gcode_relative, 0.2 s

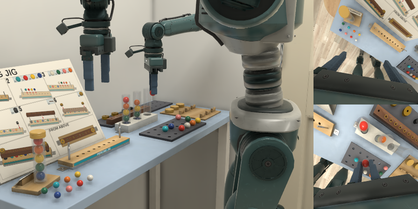R 344 -307 147, 0 1 -100, 39 -92 -1, 20. L 399 122 250, 0 0 -100, 0 -100 0, 110. Base. Camera 48 1101 431, 19 -95 -23, -98 -20 0

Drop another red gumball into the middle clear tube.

T1 G91 G1 X31.4 Y-19.3 Z18.3 A0.0 B0.0 C0.0 S17.3
